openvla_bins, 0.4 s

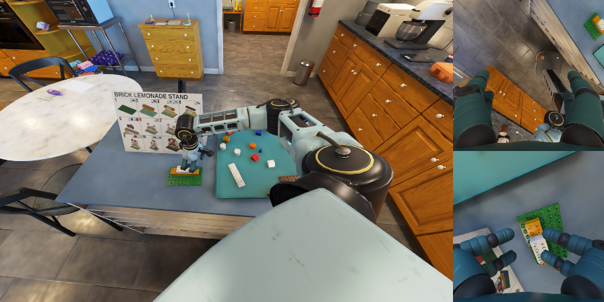R -136 57 677, -1 60 80, -32 75 -57, 34, tips 19 -25 109, 19 25 109, -19 25 110, -19 -25 110. L -465 114 14, 0 61 79, 75 -52 40, 112, tips 19 66 131, 19 -66 131, -19 -66 131, -19 66 131. Base. Head -41 52. Camera 646, 0 -61 -79

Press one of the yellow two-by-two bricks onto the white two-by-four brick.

188 95 156 128 191 210 77 128 128 128 128 128 128 128 128 128 128 128 128 129 128 128 128 128 128 255 128 128 128 128 128 128 128 128 128 128 128 128 128 128 128 128 128
